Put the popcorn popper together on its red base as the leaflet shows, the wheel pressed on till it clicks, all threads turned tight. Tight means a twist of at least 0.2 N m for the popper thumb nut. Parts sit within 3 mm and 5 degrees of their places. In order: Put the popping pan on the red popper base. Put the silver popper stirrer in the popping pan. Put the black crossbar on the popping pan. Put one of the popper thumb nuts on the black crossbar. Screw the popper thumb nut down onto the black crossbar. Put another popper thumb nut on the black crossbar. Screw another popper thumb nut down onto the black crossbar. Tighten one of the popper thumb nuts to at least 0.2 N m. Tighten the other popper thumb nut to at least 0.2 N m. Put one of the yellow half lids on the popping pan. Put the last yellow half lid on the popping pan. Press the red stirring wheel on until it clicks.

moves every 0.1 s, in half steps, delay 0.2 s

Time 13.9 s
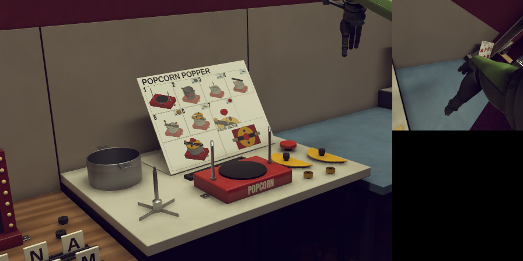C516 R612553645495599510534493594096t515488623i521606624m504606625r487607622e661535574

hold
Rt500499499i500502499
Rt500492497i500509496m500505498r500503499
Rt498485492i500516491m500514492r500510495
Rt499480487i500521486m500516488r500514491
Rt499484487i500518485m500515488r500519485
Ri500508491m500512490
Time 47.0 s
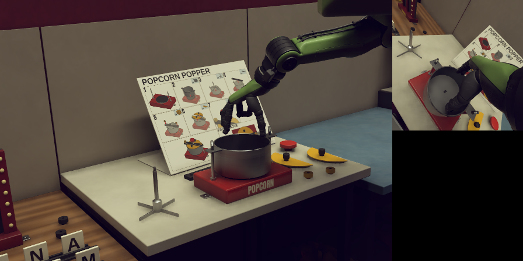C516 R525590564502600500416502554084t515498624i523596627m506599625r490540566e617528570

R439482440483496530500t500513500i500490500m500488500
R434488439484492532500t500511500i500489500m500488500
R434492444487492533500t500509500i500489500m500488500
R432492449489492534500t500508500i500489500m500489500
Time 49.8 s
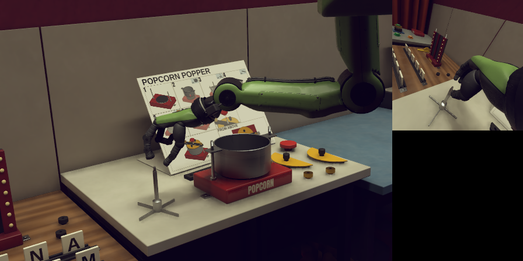C516 R472595531466594491410470533028t515526624i523568625m506569625r490540566e584558520

R490500495514480475500
R494524496510486481500
R497548497505492490500
R497552499
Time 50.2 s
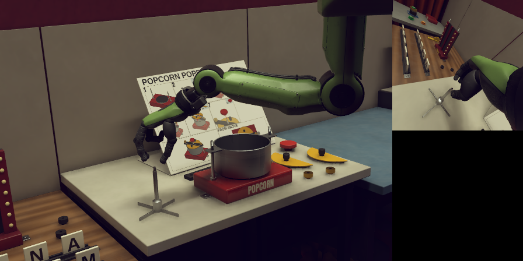C516 R469596531486599500402487516028t515526624i523568625m506569625r490540566e572559520

R500544500
R500536500500500500500
R502530499
R500516500
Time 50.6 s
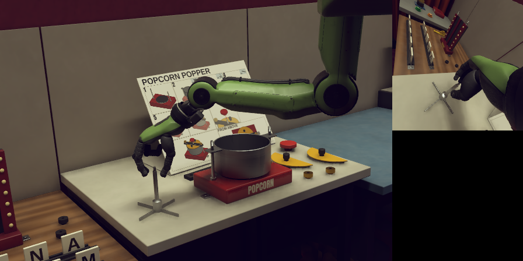C516 R469606531490599501402489514028t515526624i523568625m506569625r490540566e571559520

hold
hold
R500500500t500504500i500497500m500496500
Rt500505500i500496500m500495500
Rt500505500i500496500m500495500
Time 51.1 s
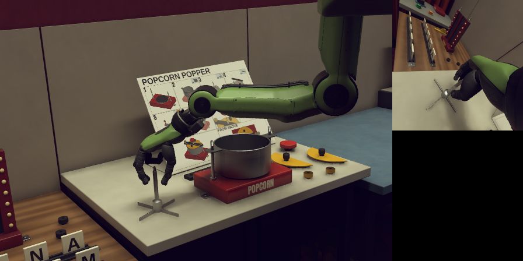C516 R469609531490599501401490514028t515526624i523568625m506569625r490540566e571559520

Rt500504500i500496500m500495500
Rt500504500i500496500m500495500
Rt500504500i500496500m500495500
Rt500504500i500495500m500495500
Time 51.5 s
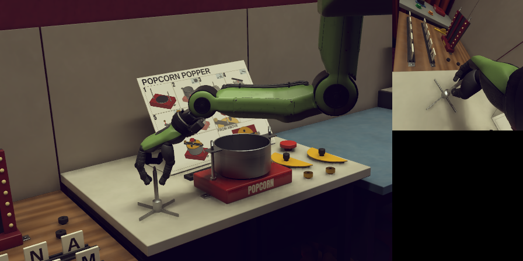C516 R469609531490599501401490514016t515532624i523563625m506562626r490540566e571559520

Rt500504500i500495500m500495500
Rt500499500i500495500m500495500
Rt500499500i500495500m500495500
Ri500495500m500496500
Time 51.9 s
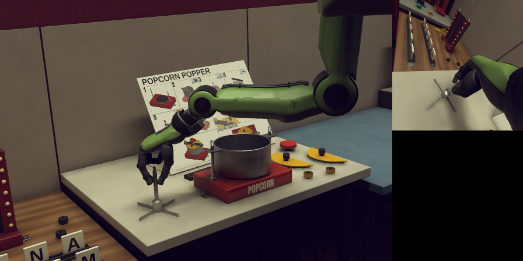C516 R469609531490599501401490514007t515535625i523558625m506556626r490540566e571559520

Rt500502499i500499499m500499499
Rt501507498i499498499m500498498r500500499
Rt501512497i499497498m500496497r500500497
Rt501513496i499495498m500494497
Ri499494497r500500497
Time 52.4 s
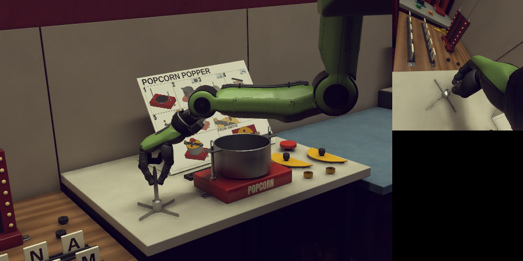C516 R469609531490599501401490514003t515535624i524554625m506552625r490540566e571559520

Ri498492497r500500497
hold
Rm500498499r500500497
R500496500
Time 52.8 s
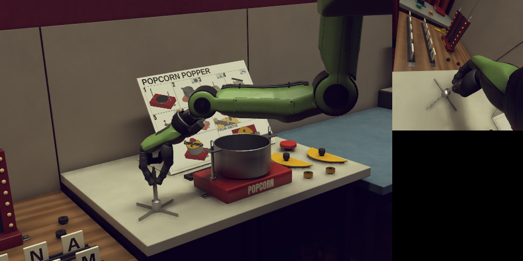C516 R469609531490599501401490514000t516538624i524554625m506549624r490540561e571559520

R500488500m500499500r500501497
R500476500
R500466500
R501456502t500510497i498491497r500501499
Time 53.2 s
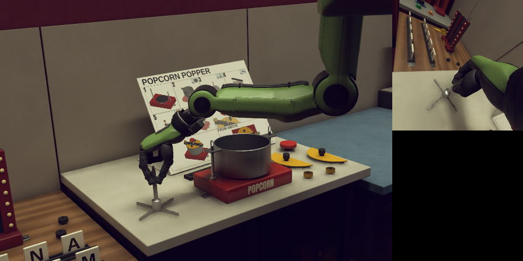C516 R469607531490599501401490514000t516538624i524555625m506549624r490541558e571559520

R503444507500502500500
R507434514500504500500
R517422528499508498500t500511496m500498499r500501499
R525414540501512497500
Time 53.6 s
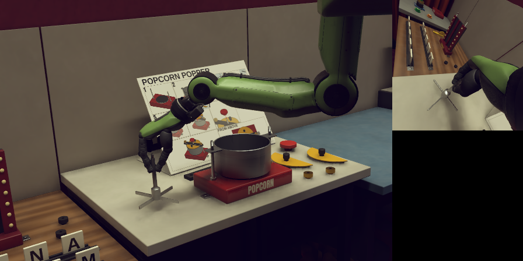C516 R470597532490599501402490515000t515538624i524554626m506549624r490542557e571559521

R532410546501516497500
R538412545501518497500
R544412543501520497500
R549414539502520499500
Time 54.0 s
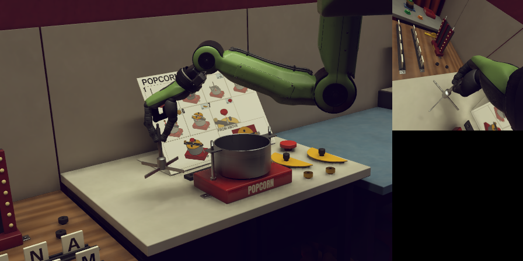C516 R475580540491600502403491524000t515538624i524554626m506549624r490543556e573558530

R551418534502520499500t501511496i498490496
R553424527502518499500
R545438517502516499500t501512496i498493497m499496498
R536456510502512499500
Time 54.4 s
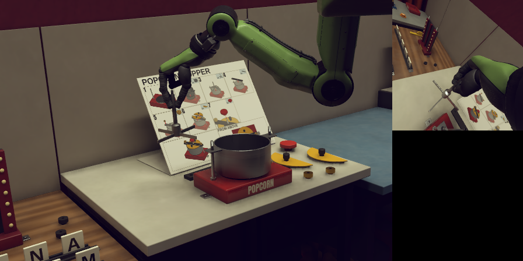C516 R484564547492600505407491536000t515538624i524554625m506549624r490543556e574557539

R519476506
hold
R500498500
hold
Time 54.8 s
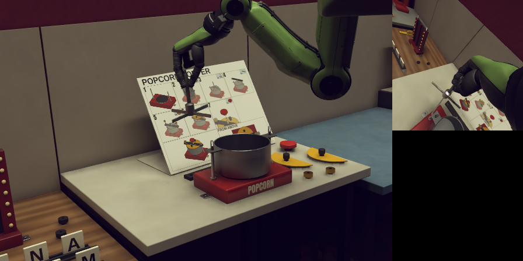C516 R492555550492599506410490543000t514540623i525554625m505547623r490543556e575555546

B500500499
B500500489
B500500472
R503500501 B500500455
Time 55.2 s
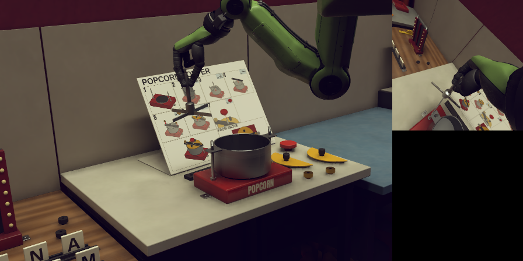C516 R492555550492599506411490544000t514540623i525554625m505547623r490543556e575555546

B500500448
B500500452
B500500467
hold
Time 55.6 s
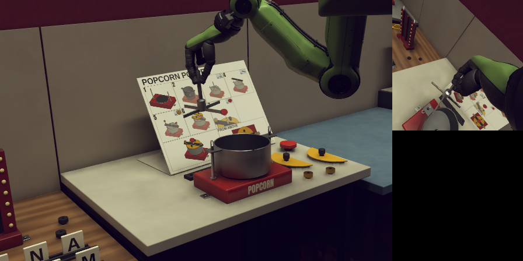C516 R502555561493599507417490554000t514541623i525554625m505547623r490543556e585555547

R497498497
hold
hold
R500498500
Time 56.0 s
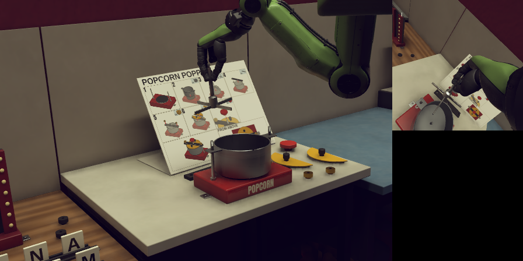C516 R505555564493599508419490558000t514541623i525554625m505547623r490543556e586555547

hold
hold
R510510505503500501500
R523522511505502502500
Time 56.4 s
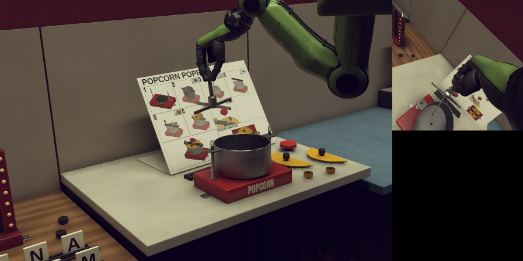C516 R505555564493600507419490558000t514541623i525554625m505547623r490543556e586555547

R536530516506502504500
R541530519507500506500
R544530514507496508500
R543530507505492507500
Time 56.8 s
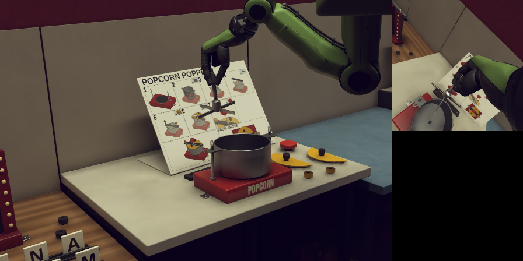C516 R510559567491599511420487558000t514541623i525554625m505547623r490543556e601551552

R544528497502488506500
R543528488498488505500
R537526484494494500500
R528524483492504495500
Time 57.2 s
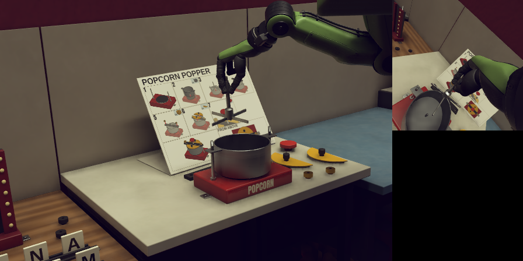C516 R519566568486598513417482552000t514541623i525554625m505547623r490543556e620539560

R513518484493508492500
R501514487495508491500
R498514490496504495500
R500514496
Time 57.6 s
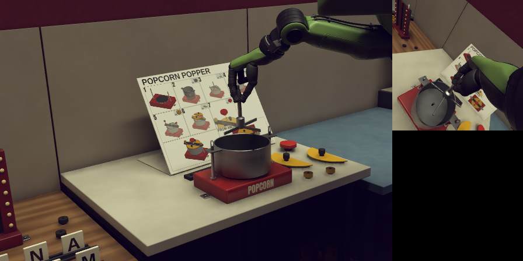C516 R524570566489599508417486554000t514541623i525554625m505547623r490543556e623539557

R502510499
hold
hold
hold
